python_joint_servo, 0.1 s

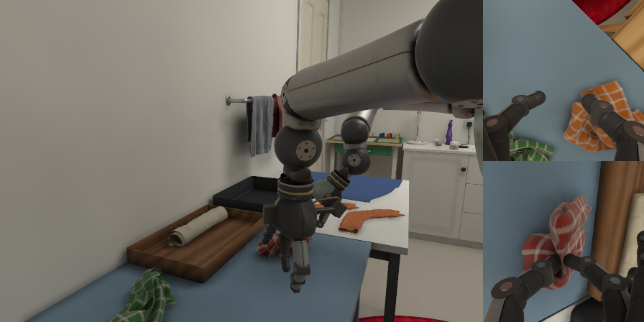R joints 94 25 -112 119 -55 -43 163, 537 -22 91, 58 21 -78, 78 14 61, 0, tips 0 -10 144, 23 85 142, 0 7 146, -23 83 143. L joints 113 66 -116 120 -77 5 88, 450 332 137, 5 -6 -100, -57 82 -7, 40, tips 0 30 145, 23 -103 129, 0 -28 147, -23 -102 129. Torso joints 697. Camera 283 869 448, 43 -88 -19, -90 -44 0
right.servo_j([1.640, 0.440, -1.956, 2.082, -0.966, -0.747, 2.851])
right.gripper.move(0.000)
right.move_thumb(0.000, -0.010, 0.144)
right.move_index(0.023, 0.085, 0.142)
right.move_middle(0.000, 0.007, 0.146)
right.move_ring(-0.023, 0.083, 0.143)
left.servo_j([1.974, 1.156, -2.027, 2.096, -1.343, 0.092, 1.531])
left.gripper.move(0.040)
left.move_thumb(0.000, 0.030, 0.145)
left.move_index(0.023, -0.103, 0.129)
left.move_middle(0.000, -0.028, 0.147)
left.move_ring(-0.023, -0.102, 0.129)
torso.move(0.697)

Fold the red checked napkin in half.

right.servo_j([1.597, 0.442, -1.980, 2.120, -0.962, -0.819, 2.869])
right.move_thumb(0.000, -0.002, 0.141)
right.move_index(0.023, 0.085, 0.143)
right.move_middle(0.000, -0.007, 0.139)
right.move_ring(-0.023, 0.088, 0.140)
left.gripper.move(0.041)
left.move_index(0.023, -0.103, 0.130)
left.move_middle(0.000, -0.029, 0.147)
left.move_ring(-0.023, -0.103, 0.129)
